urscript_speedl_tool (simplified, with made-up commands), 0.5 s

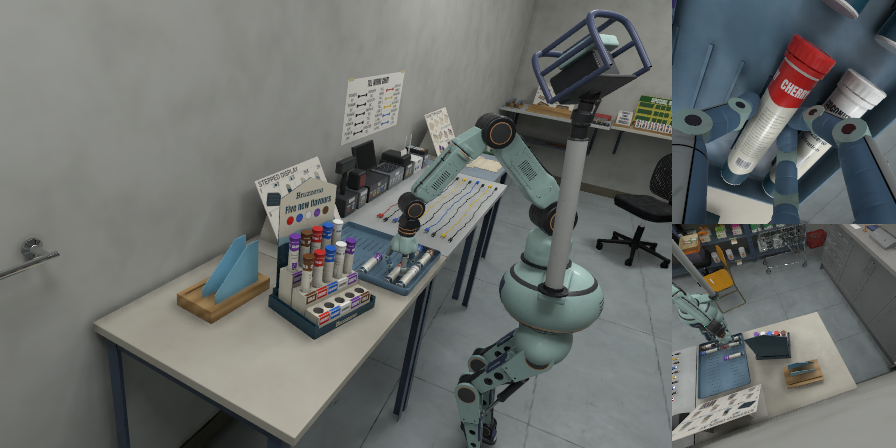R 310 828 1468, 1 100 2, 87 0 -50, 18, tips 0 -30 150, 7 7 146, -7 7 146. Base. Camera 853, 4 41 91, 99 -11 0

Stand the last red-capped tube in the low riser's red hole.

speedl(in_tool([-0.048, -0.002, -0.120, 0.18, 0.16, -0.24]), a=5)
rq_move(250)
set_thumb([0.000, 0.000, 0.000])
set_index([0.000, 0.000, 0.000])
set_middle([0.000, 0.000, 0.000])
set_base([0.000, 0.000, 0.000])
